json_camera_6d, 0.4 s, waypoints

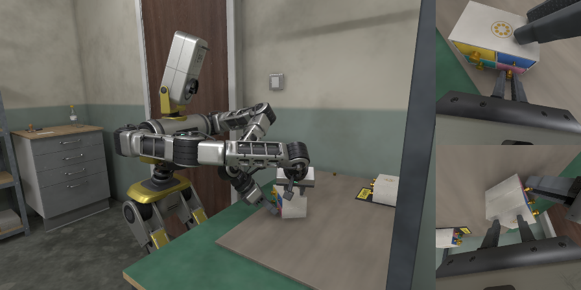R 254 153 850, 20 60 78, -96 -2 26, 36. L 189 220 872, 73 66 18, 5 20 -98, 13. Base. Camera 434, -3 -98 -21
{"right": {"position": [0.254, 0.153, 0.850], "rotation": [-0.173, 0.801, -0.573, -0.964, -0.019, 0.264], "gripper": 0.036}, "left": {"position": [0.189, 0.220, 0.872], "rotation": [0.679, -0.725, -0.116, 0.051, 0.205, -0.977], "gripper": 0.013}, "base": [0.000, 0.000, 0.000]}

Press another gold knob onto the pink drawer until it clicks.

{"right": {"position": [0.254, 0.167, 0.854], "rotation": [-0.179, 0.791, -0.585, -0.965, -0.024, 0.262], "gripper": 0.036}, "left": {"position": [0.192, 0.221, 0.870], "rotation": [0.681, -0.723, -0.116, 0.054, 0.207, -0.977], "gripper": 0.000}, "base": [0.000, 0.000, 0.000]}
